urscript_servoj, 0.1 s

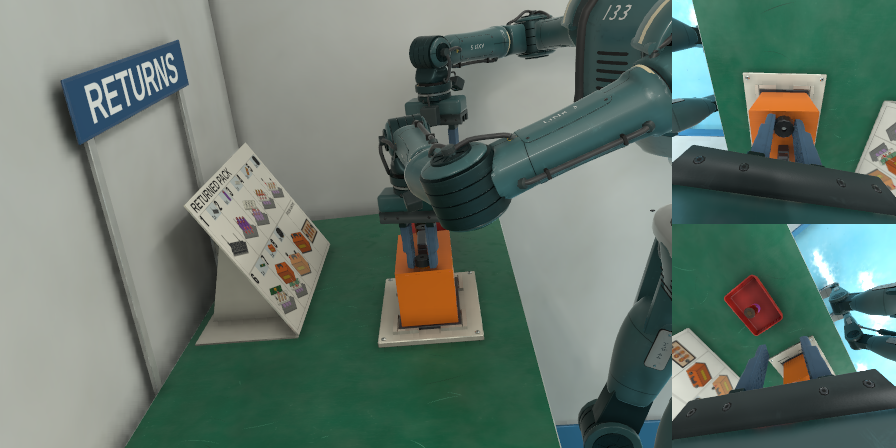R joints 62 74 -61 122 -96 95 -24, 366 -319 210, 0 0 -100, -94 34 0, 45. L joints 72 12 -86 92 72 -90 157, 414 -21 128, 0 -1 -100, 98 -22 0, 25. Torso joints 460. Base. Camera 365 1053 593, 16 -93 -34, -98 -11 -15
servoj([1.0736, 1.2904, -1.0732, 2.1355, -1.6733, 1.6532, -0.4177]) # right
rq_move(151) # right
servoj([1.2499, 0.2066, -1.5057, 1.6109, 1.2607, -1.5709, 2.7447]) # left
rq_move(196) # left
set_torso([0.460])
set_base([0.000, 0.000, 0.0000])

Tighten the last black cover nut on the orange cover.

servoj([1.2500, 0.2063, -1.5059, 1.6115, 1.2617, -1.5716, 2.7431]) # left
rq_move(221) # left
